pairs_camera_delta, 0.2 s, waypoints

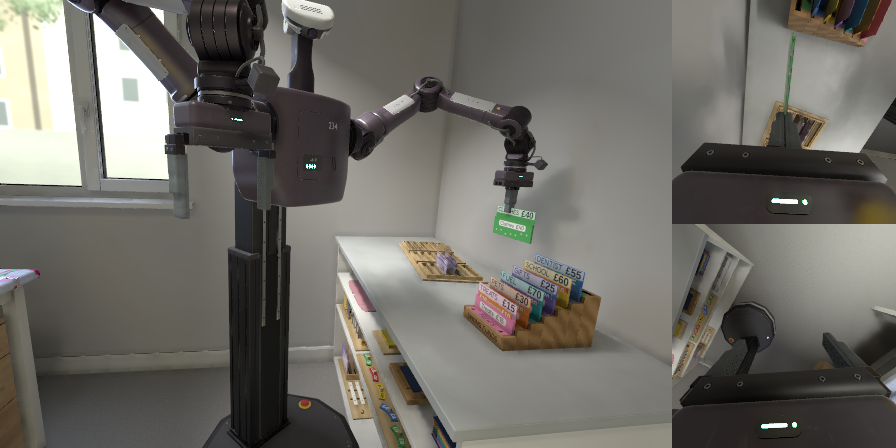R -144 -26 435, -5 98 19, -64 12 -76, 110. L 560 -49 1066, -5 98 19, -96 1 -26, 0. Base. Camera 1198, 4 -98 -19

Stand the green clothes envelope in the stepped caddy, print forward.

R: position x=+0 y=+0 z=+0 | L: position x=+2 y=+4 z=-8 rotation rx=-0.4 ry=+0.0 rz=-0.1 | base forward=+0 left=+0 turn_left=+0.0
